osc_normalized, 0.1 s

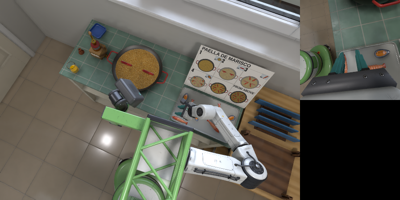R 596 -59 862, 7 50 -86, 99 -13 0, 34. Base. Camera 306 27 2004, 25 9 -96, 30 -95 0

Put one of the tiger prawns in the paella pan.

[-0.052, -0.072, -0.014, -0.005, 0.002, 0.000, 0.28, 0.000, 0.000, 0.000]
